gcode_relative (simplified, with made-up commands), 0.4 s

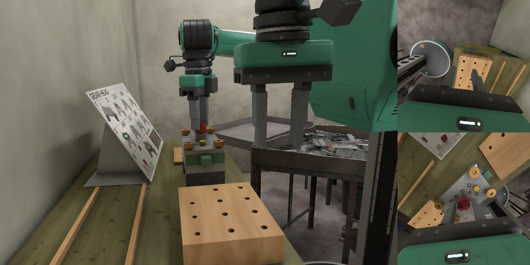R 507 0 1000, 0 0 -100, -59 -81 0, 39. L 456 329 1044, -1 0 -100, 100 -7 -1, 39. Camera 617 655 1141, -15 -96 -24, -99 17 -4

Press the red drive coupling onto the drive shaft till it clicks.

T1 G91 G1 X0.4 Y-0.5 Z-2.3 A0.0 B0.0 C0.0 S0.0
